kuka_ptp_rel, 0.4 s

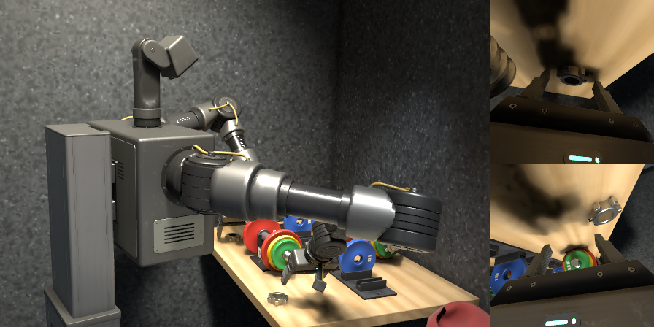R joints 85 57 -108 134 -34 -13 -98, 399 -160 902, 17 64 -75, -95 30 4, 82. L joints 106 11 -140 114 -75 -9 81, 485 318 872, 16 55 -82, -96 30 1, 82. Torso joints 721. Base. Camera -422 -1141 1436, 54 82 -18, 84 -54 2

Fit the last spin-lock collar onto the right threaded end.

R: PTP_REL {A1 13.93, A2 -20.71, A3 -8.08, A4 6.40, A5 -19.59, A6 -11.22, A7 60.54}
L: PTP_REL {A1 0.09, A2 0.09, A3 0.02, A4 -0.01, A5 -0.05, A6 0.02, A7 -0.01}
L: GRIP(39.6)
SET_torso({t1 -2.4})
